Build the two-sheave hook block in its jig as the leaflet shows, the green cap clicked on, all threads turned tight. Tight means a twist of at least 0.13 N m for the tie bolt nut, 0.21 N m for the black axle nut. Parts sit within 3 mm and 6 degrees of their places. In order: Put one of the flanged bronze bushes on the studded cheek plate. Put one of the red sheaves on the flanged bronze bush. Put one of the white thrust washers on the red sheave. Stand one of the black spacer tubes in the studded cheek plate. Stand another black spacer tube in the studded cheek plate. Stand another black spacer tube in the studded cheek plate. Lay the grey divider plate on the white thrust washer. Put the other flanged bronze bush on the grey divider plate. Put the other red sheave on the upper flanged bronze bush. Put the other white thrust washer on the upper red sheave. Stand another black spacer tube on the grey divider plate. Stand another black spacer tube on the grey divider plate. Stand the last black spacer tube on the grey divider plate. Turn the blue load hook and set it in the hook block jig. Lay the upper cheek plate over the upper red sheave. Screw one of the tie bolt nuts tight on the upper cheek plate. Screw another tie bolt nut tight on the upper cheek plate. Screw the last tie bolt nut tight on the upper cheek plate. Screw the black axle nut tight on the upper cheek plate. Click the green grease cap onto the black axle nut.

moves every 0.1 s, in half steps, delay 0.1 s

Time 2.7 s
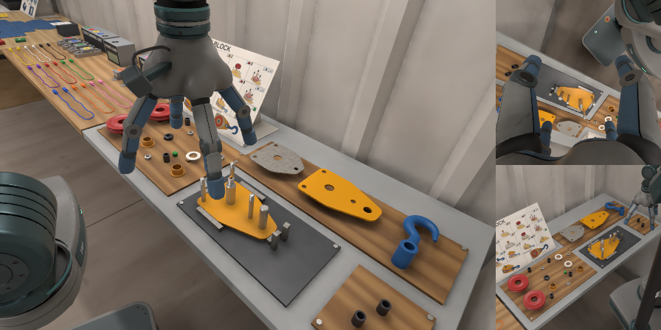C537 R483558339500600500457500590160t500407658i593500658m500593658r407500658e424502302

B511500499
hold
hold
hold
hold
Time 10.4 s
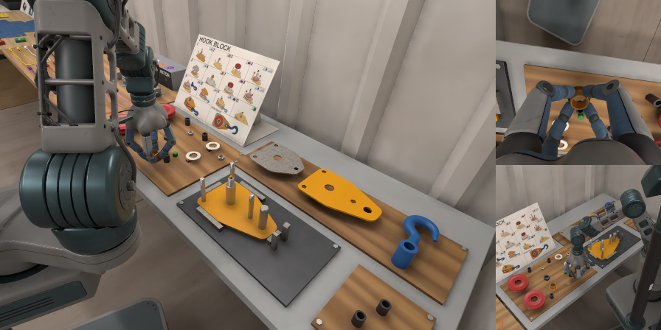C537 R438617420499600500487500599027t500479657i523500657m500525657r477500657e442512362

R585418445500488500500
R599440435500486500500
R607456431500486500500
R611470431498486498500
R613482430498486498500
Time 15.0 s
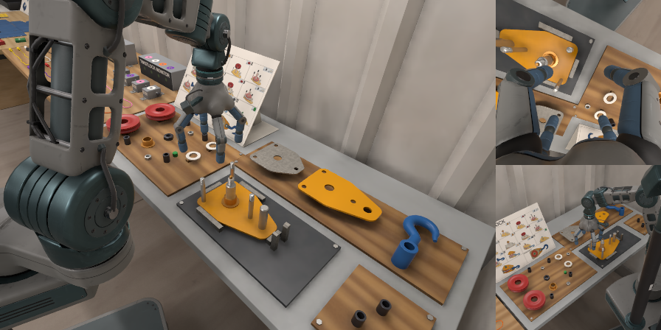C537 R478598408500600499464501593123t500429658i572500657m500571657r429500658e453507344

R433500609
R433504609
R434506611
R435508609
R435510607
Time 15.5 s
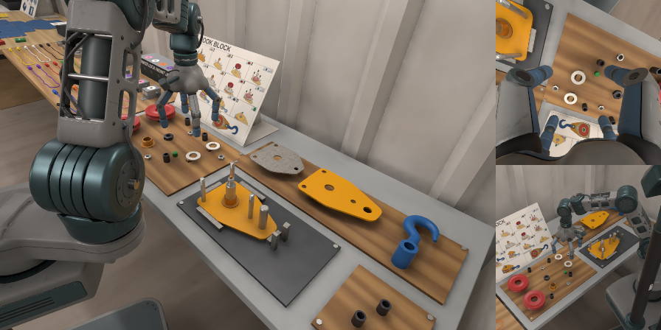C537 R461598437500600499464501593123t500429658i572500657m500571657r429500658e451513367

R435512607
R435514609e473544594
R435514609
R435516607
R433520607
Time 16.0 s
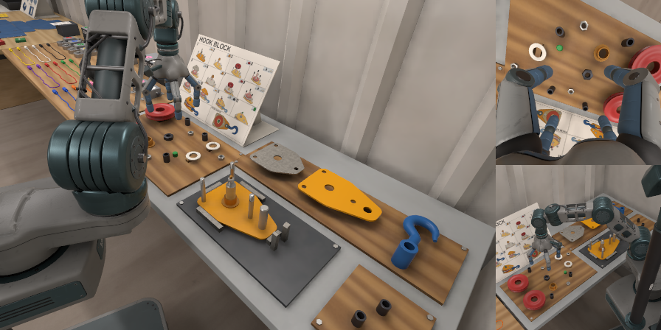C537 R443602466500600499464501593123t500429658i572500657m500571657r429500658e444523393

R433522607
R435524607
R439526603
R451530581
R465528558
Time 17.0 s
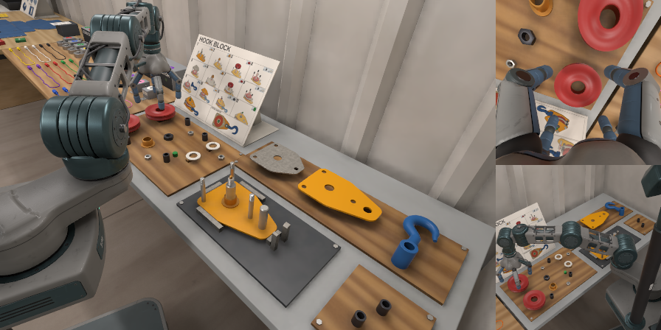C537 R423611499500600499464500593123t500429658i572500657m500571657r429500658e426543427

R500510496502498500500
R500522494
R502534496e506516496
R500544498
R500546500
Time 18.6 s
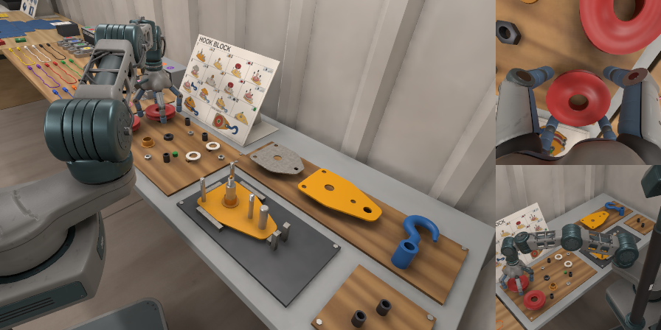C537 R423625498500600500463500593118t500432658i569500657m500568657r432500658e427548427

Rt500504500i495500500m500495500r505500500
Rt500504500i495500500m500495500r505500500
Rt500504500i495500500m500495500r505500500
Rt500504500i495500500m500499500r499500500
Rt500504500i499500500r499500500
Rt500507499i488500499m500487499r513500499
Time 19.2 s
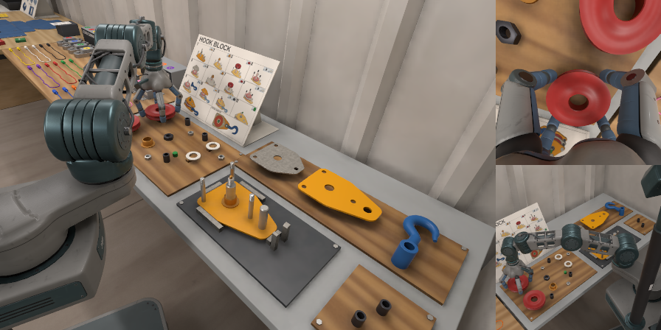C537 R423625498500600500463500593106t500438658i562500657m500564657r436500658e427548427

Rt500516498i474500497m500473497r528500497
Rt500523497i463500493m500462493r538500493
R502496500t500522497
R502480498i465500493
R508462490
R518444470
R533434446
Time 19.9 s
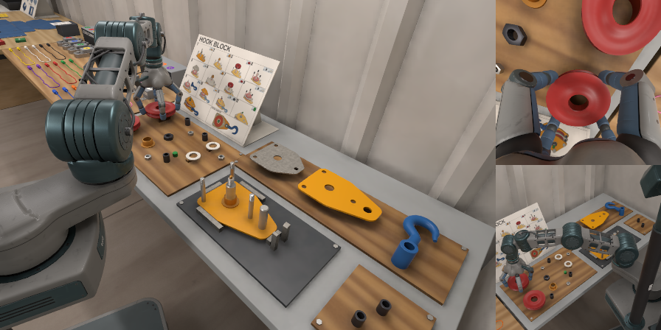C537 R424621497500600500463500593102t500440657i560500657m500562657r438500658e428546426

R545440429
R551450419e545446421
R553460413
R553464411
R553470411
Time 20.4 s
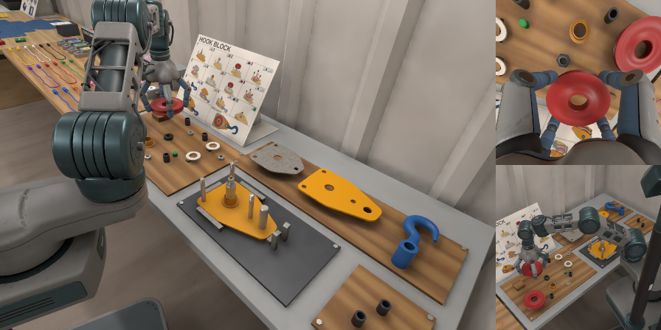C537 R436609477500600501463499593102t500440657i560500657m500562657r438500658e438532408

R553474411
R553474411
R553476409
R555478409
R557480409
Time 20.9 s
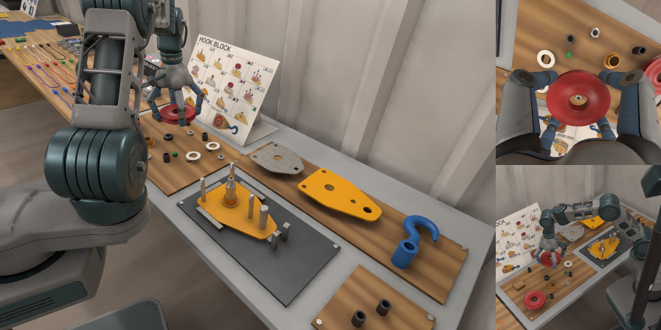C537 R450604453500600501463499593102t500440657i560500657m500562657r438500658e446520385

R557482411
R555484411
R555484409e515480420
R553486409e513486424
R555486409i465501493m499464493r536501493
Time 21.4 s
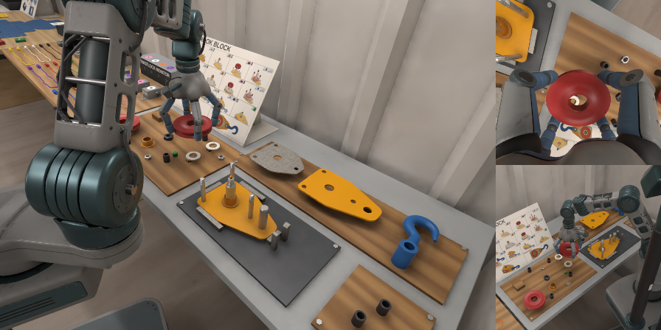C537 R465601430500600501463499593102t500440657i560500657m500562657r438500658e451513364

R555488411i465501493m499464493r536501493
R555490411i465501493m499464493r536501493
R555492409i465501493m499464493r536501493
R555492409i465502493m499464493r536502493
R553494411i465502493m499464493r536502493
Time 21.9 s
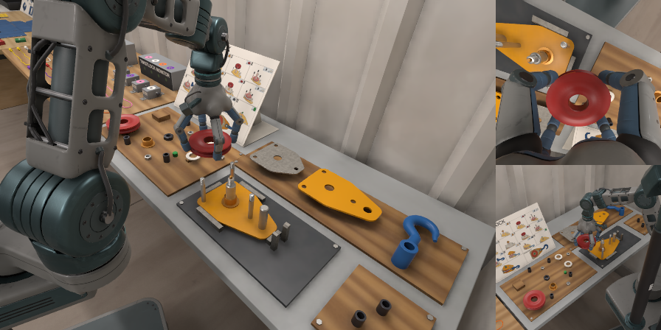C537 R480600406500600501463499593102t500440657i560500657m500562657r438500658e453508345

R551498413i465502493m499464493r536502493
R549502419i465502493m498464493r536502493
R539506439i465502493m498464493r536502493
R527508458i465502493m498464493r536502493
R512506480i465502493m498464493r536502493
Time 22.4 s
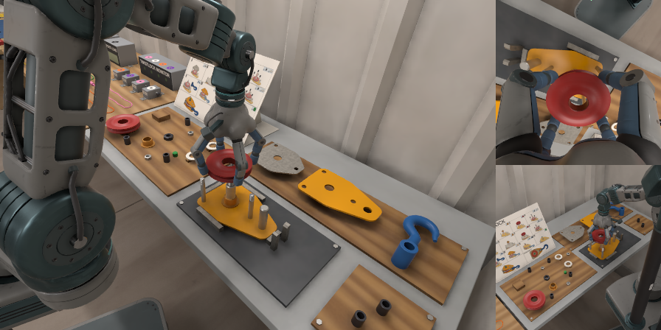C537 R493601386499600501463499593102t500440657i560500657m500562657r438500658e454506332

Ri465502493m498464493r536502493
R498494500i465502493m498464493r536502493
Ri465502493m498464493r536502493
Ri465502493m498464493r536502493
R500494500500502500500i465502493m498464493r536502493
R500496498i465502493m498464493r536502493
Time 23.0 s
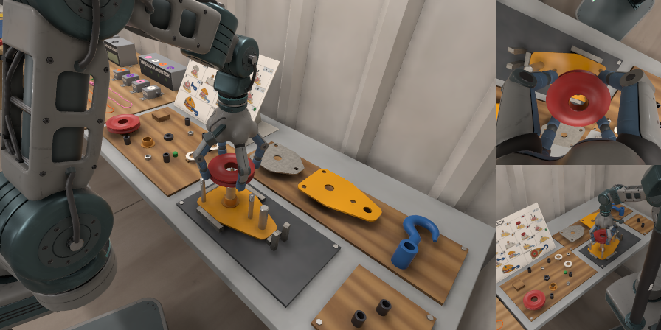C537 R493602384500600500463500593102t500440657i560500657m500562657r438500658e454507331

R500500498i465502493m498464493r536502493
R498506496i465502493m498464493r536502493
R498512498i465502493m498464493r536502493
R498522498i465502493m498464493r536502493
R500536500i465503493m498464493r536503493
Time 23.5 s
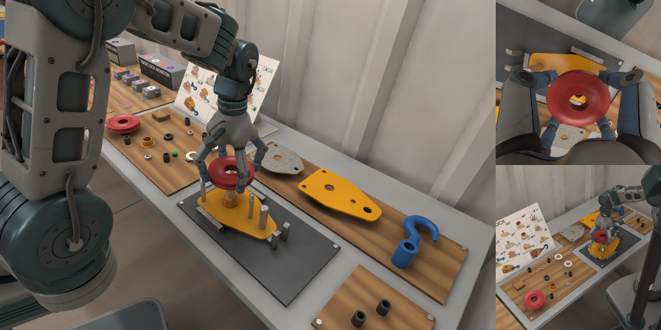C537 R493605384500600500464500593102t500440657i560500657m500562657r438500658e455507332

R500544500i465503493m498464493r536503493
R500548500i465503493m498464493r536503493
R500548500i465503493m498464493r536503493
R500548500i465503493m498464493r536503493e514520516
R498540500i465503493m497464493r536503493e510520512
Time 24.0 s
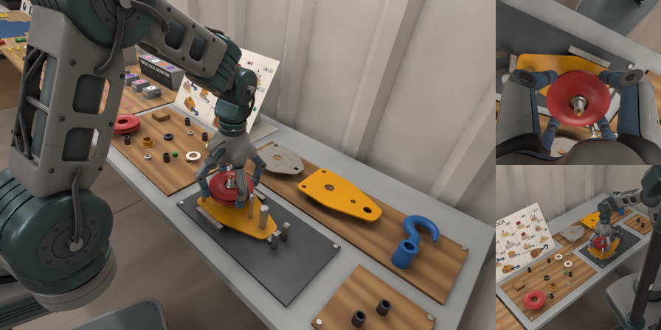C537 R493618384500600500464500593102t500440657i560500657m500562657r438500658e458510337

R498526498i465503493m497464493r536503493
R498514500i466503493m497463493r536503493
R500508500i466503493m497463493r536503493
Ri466503493m497463493r536503493
Ri466503493m497463493r536503493
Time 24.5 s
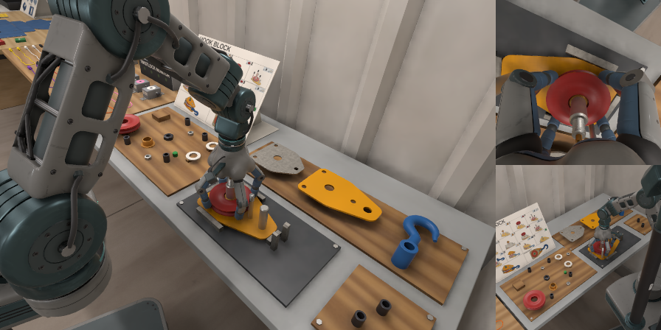C537 R493626384500600500464500593102t500440657i560500657m500562657r439500657e461513340

Ri466503493m497463493r537503493
Ri466503493m497463493r537503493
Ri466503493m497463493r537503493
R500502500t500511499i482502498m499481498r519502498
R500500500t500499500i499500500m500499500r499500500
Rt500498500i502500500m500502500r498500500
Rt500496500i504500500m500504500r496500500
R500498498t500492500i508500500m500508500r492500500
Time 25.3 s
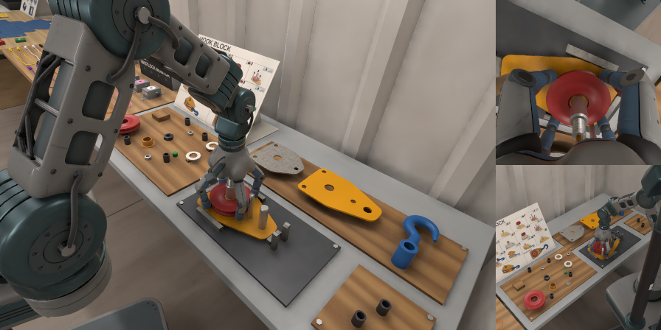C537 R493626384500600500464500593107t500438657i562500657m500564657r436500657e461513340

R500496500t500492500i508500500m500508500r492500500
R498482500t500495500i505500500m500504500r496500500
R498458500t500499500
R498430500m500499500r501500500
R500408500
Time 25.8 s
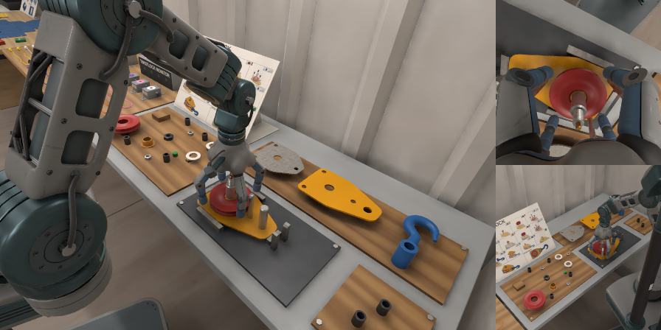C537 R493620384500600501464499593121t500430657i569500657m500570657r429500658e459512338

R494404512
R480418532
R463444560
R449466587
R441488601
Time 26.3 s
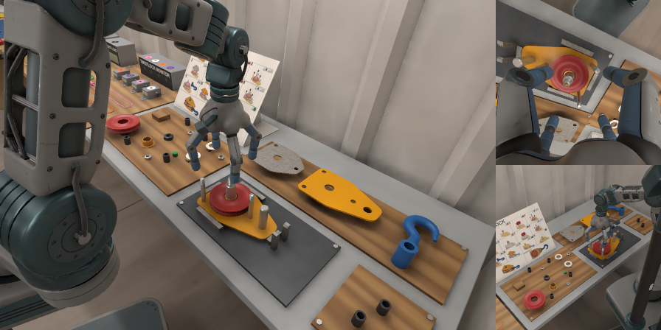C537 R488599392500600501464499593121t500430657i569500657m500570657r430500658e453506334

R437506605
R437520603
R439530601e499528580
R441540599
R443552593
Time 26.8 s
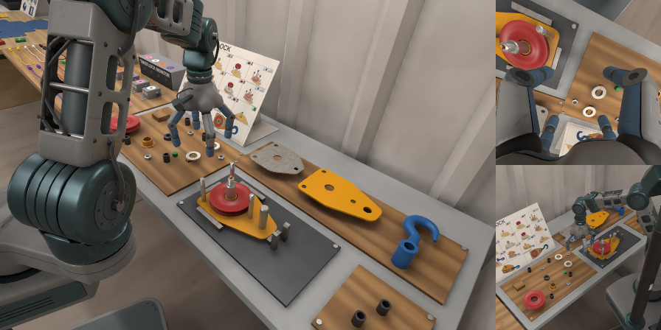C537 R471603420500600500464500593121t500430657i569500657m500570657r430500658e453510353

R455558577
R471558550
R486542524
R496520508
hold
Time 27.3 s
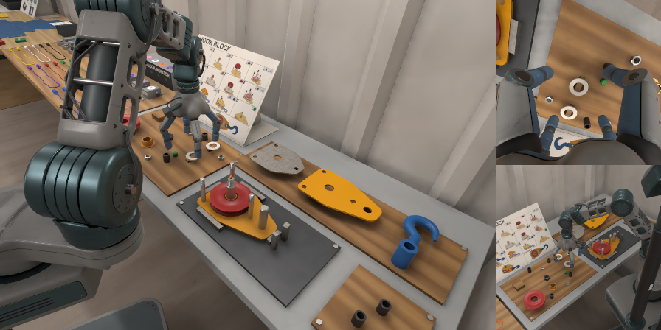C537 R462616434500600500464500593121t500430657i569500657m500570657r430500658e452518371

hold
hold
hold
R498506498498498500500t500506500i494500500m500494500r506500500
R496512498t500512500i488500500m500488500r512500500
R498514500t500512500i488500500m500488500r512500500
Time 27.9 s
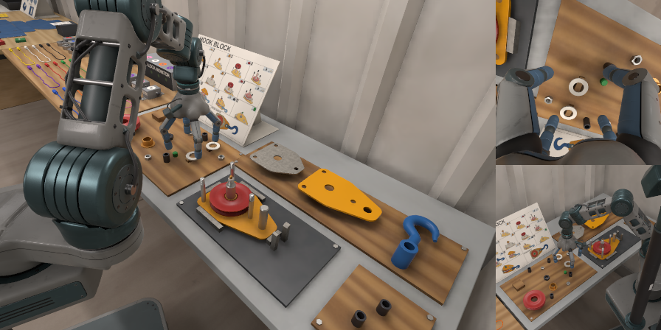C537 R463617434500600500463500593118t500432657i568500657m500569657r431500658e452518371

R500516500t500512500i488500500m500488500r512500500
R500526500t500512500i488500500m500488500r512500500
R500538500t500512500i488500500m500488500r512500500
R500540500t500510500i489500500m500488500r512500500
R500534498t500505499i492500499m500492499r508500499
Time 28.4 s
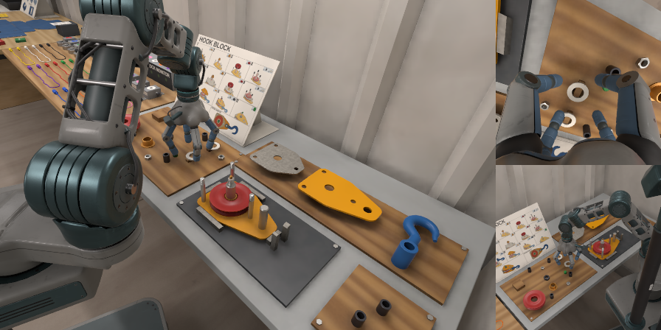C537 R462623434500600499463500593080t500451657i550500658m500551658r449500658e452520374

R500524498t500503500i496500500m500496500r504500500
R500514500t500506499i491500498m500491498r509500498
R500506500t500513497i481500495m500481495r519500495
R500502500t500499500i501500500m500500501r500500501
Rm500506502r494500502
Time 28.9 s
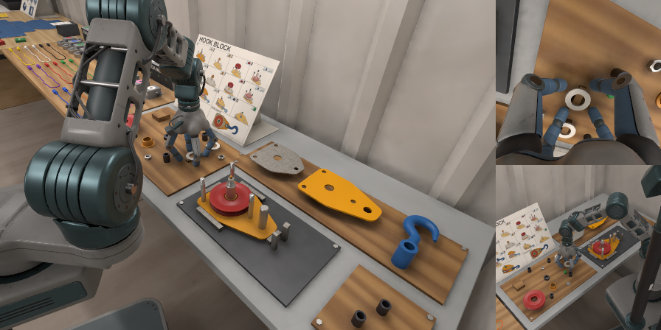C537 R462629434500600499463500593055t500463656i536500656m500537656r463500656e453522376

Ri511500503r490500502
Rt500503501i498500501m500497501r503500501
Rt500504500i496500500m500495500r504500500
Rt500504500i495500500
Rt500504500i495500500m500495500r505500500
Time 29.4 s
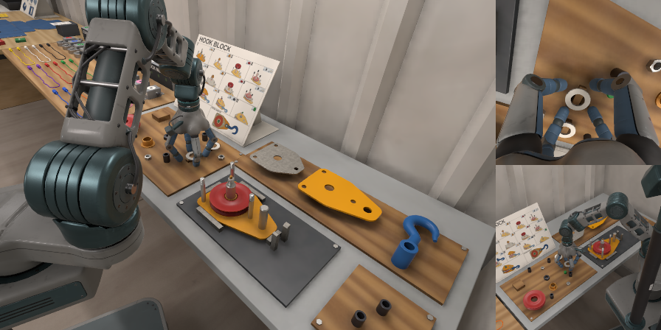C537 R462629434500600500463500593057t500461657i539500657m500537658r462500658e453522376

Rt500504500m500495500r505500500
Rt500504500i495500500m500495500r505500500
Rt500504500i495500500m500495500r501500500
Rt500504500i495500500m500495500
Rt500504500i501500500m500495500
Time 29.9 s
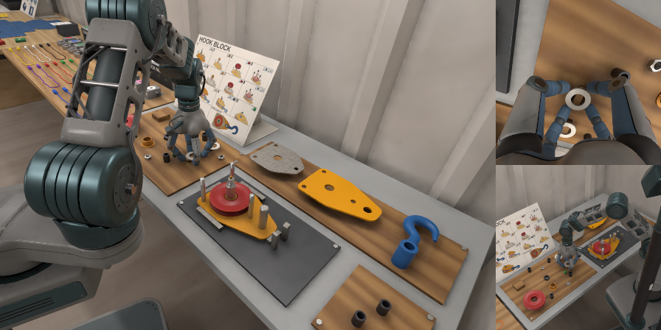C537 R462629434500600500463500593045t500467657i533500658m500531657r466500658e453522376

Rt500501500i498500499m500498499r503500499
Rt500503498i492500497m500493497r509500497
Rt500507497i486500495m500488495r515500495
R500496500t500508497i486500495m500486495r516500495
R500474498m500487495r515500495
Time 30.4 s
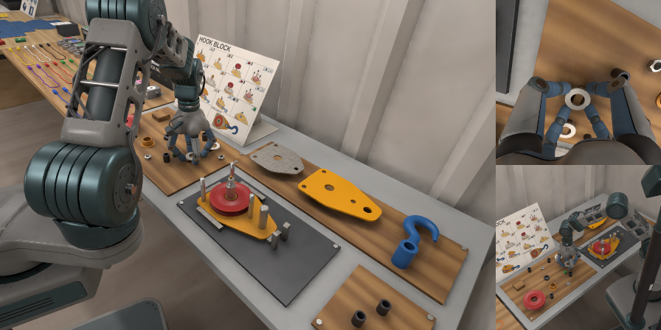C537 R462629434500600500463500593040t500469657i531500657m500528657r467500657e453522376

R504446494r514500495
R514424476t500508497i490500496r509500496
R529414456
R543420433
R551432419
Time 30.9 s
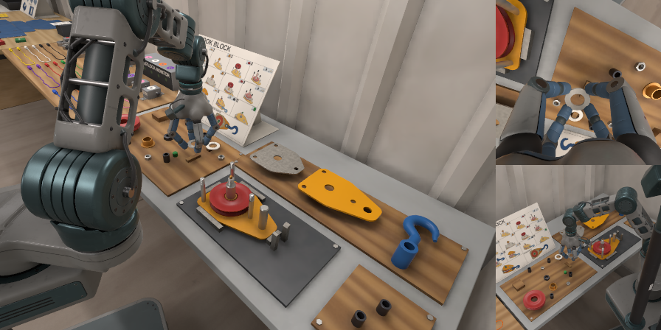C537 R466612427500600500463500593040t500469656i529500656m500528657r470500656e453515367

R557446409
R559456403e503480414
R561466399e501486418
R563476399
R561492401
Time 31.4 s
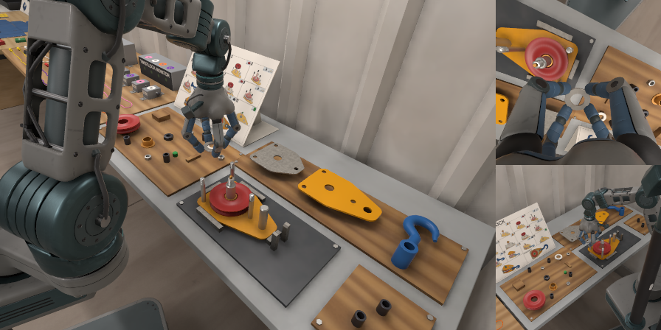C537 R482600402500600500463500593040t500469656i529500656m500528657r470500656e454508344

R557506407
R543522431
R525532458
R510526484
R504510496
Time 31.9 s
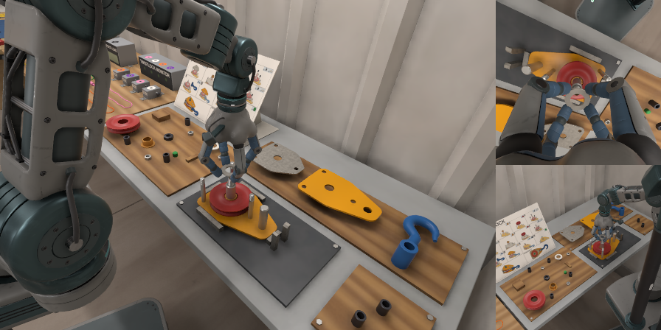C537 R493604384499600500463500593040t500469656i529500656m500528657r470500656e454507332

hold
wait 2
Ri490499496m500487494r509499497
R500502500
R498506500500502500500
R498510500
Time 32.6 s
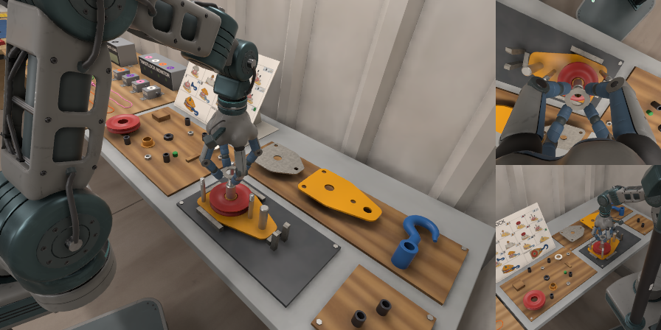C537 R493604384500600500463500593039t500469656i529500656m500528657r470500656e455507332

R498516500
R500526500
R500536500i490499497r509499498
R500542500i490499497r509499498
R500544500i490499497r509499497
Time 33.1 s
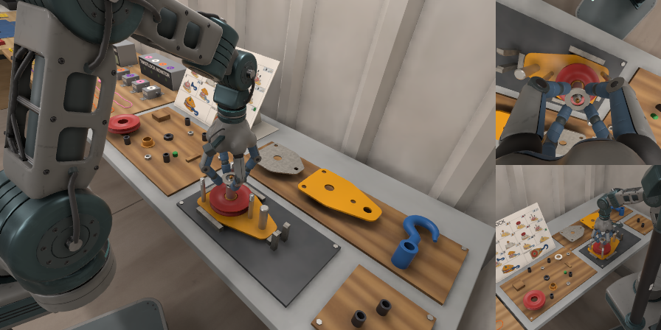C537 R493610384500600499464500593039t500469656i529500656m500528657r470500656e456508335

R500538500i490499496r509499497
R500530500i490499496r509499497
R500520500i490499496r509499497
R500512500i490499496r509499497
R500506500i490499496r509499497
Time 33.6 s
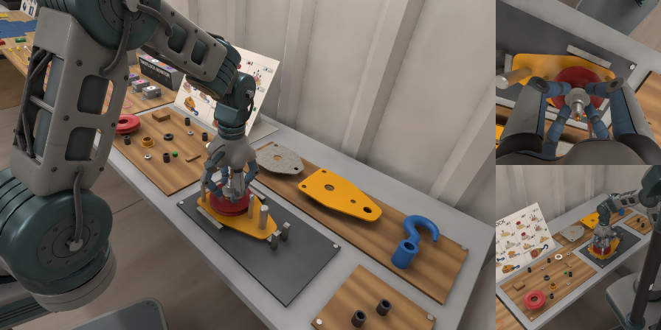C537 R493619384500600499464500593039t500469656i529500657m500528657r470500657e459511338

Ri490498496r509498497
Ri490498496r509498497
R500500500i490498497m500487495r509498497
Ri490498497r509498497
Rt500504498i495499498m500493497r504499498
R500498500t500499500i500500499m500500499r499500500
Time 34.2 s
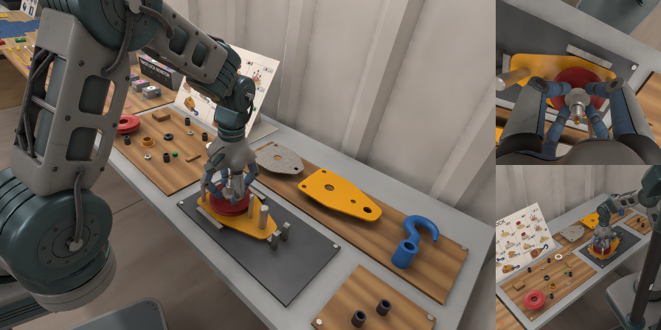C537 R493620384500600499464500593040t500469656i529500657m500528657r470500657e459511338

Rt500498500i502500500m500502500r498500500
R500496500t500496500i504500500m500504500r496500500
R500482500t500497500
R500456500i503500500m500504500r497500500
R502430496i503500500m500504500r498500500
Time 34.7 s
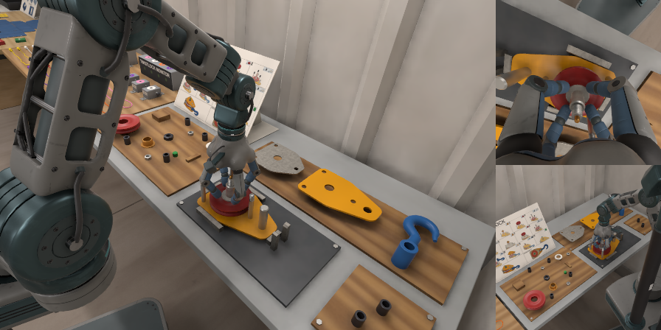C537 R493618384500600500464500593047t500465657i533500657m500531657r466500657e459510338

R508412490
R522412474500504500500t500499501m500503501
R543428449500508500500
R561452425500512500500i501500501
R575472411500514500500r499500500
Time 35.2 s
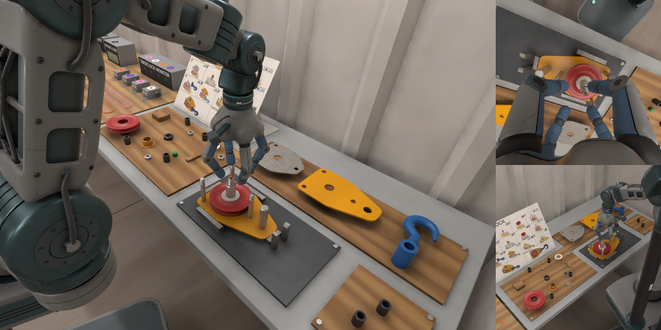C537 R498598379500600500466500594053t500464657i535500657m500536657r464500657e454505328

R579490405498516500500i501500500e520512468
R579502403498516500500
R579512403500516500500
R579516405500516500500
R579522405500516500500
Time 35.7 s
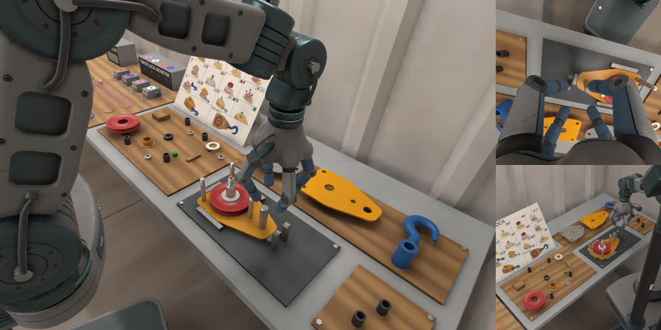C537 R518596354500600500480500598054t500464658i536500657m500536658r464500657e459508319

R579526405500514498500
R579530407500514498500
R577534409498516498500
R575538409498516498500
R575542411500514498500
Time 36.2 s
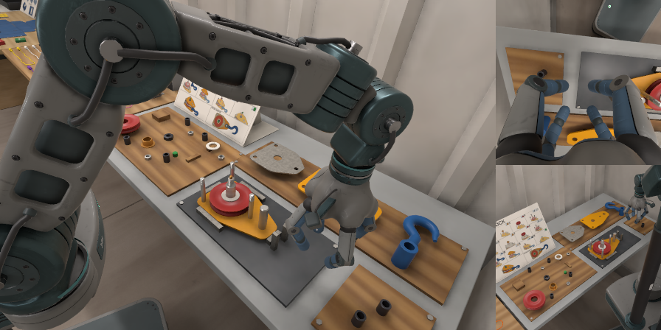C537 R539603329499600500494500600054t500464658i537500657m500536658r464500657e473514313

R565546423500512498500e554550473
R549544445e542546479
R528532468
R514516488
hold
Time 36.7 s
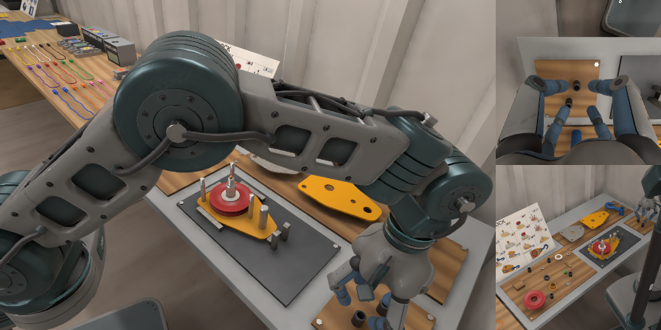C537 R553613311499600501502499600054t500464658i537500657m500536658r464500657e485526307

hold
hold
hold
R498508502498502500500t500505500i496500500m500494500r504500500
R496520502
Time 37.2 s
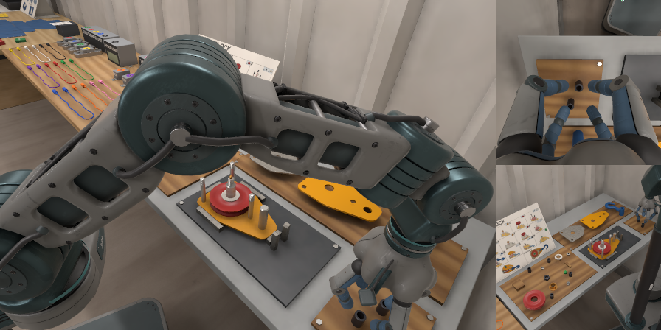C537 R554614311500600500502500600054t500464658i537500657m500536658r464500657e486526307

R498534502t500505500i496500500m500494500r504500500
R500542500t500504500i496500500m500496500r504500500
R500542500t500503500i496500500r504500500
R498534502i499500500m500497499r501500500
R498524502t500505498i494500498m500492497r506500498
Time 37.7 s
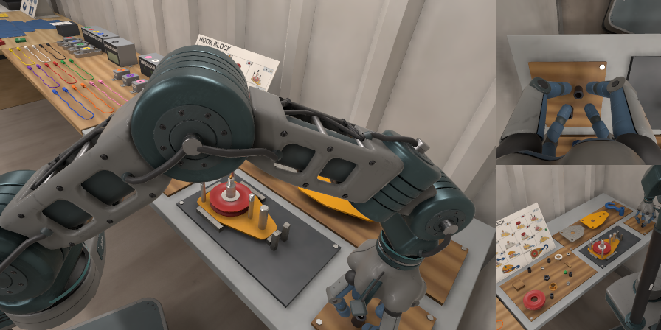C537 R554623311500600499503501600040t500471658i531500657m500529658r469500657e488529308

R500514500t500502499i498500499m500497499r501500499
R500508500t500504498i494500498m500494498r506500498
R500502500t500498501i501500501m500504501r499500501
hold
Rr498500502
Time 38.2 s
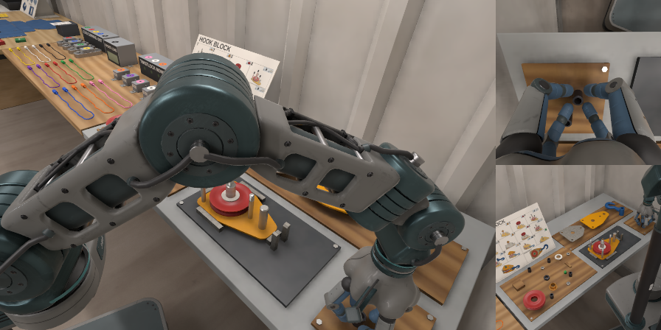C537 R554626311500600499503501600030t500474656i526500656m500524656r474500656e489530308

R500500500t500503501i497500501m500498501r502500501
Rr504500501
Rt500505500i496500500r505500500
Rt500506500i495500500m500495500r505500500
Rt500506500i495500500m500495500r505500500
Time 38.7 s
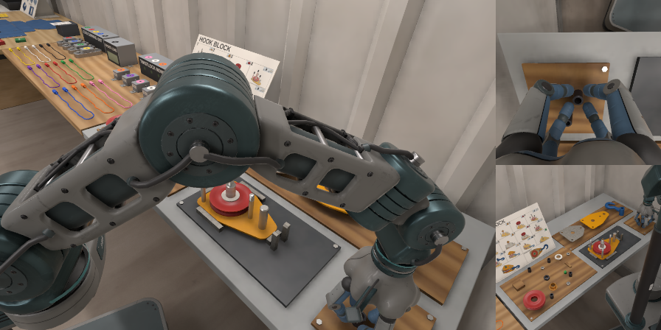C537 R554626311500600499503501600029t500477658i524500657m500525657r476500658e489530308

Rt500505500i495500500m500495500r505500500
Rt500506500i495500500m500495500r505500500
Rt500506500i495500500m500495500r505500500
Rt500506500i495500500m500495500r505500500
Rt500500499i498500500m500500499r501500500
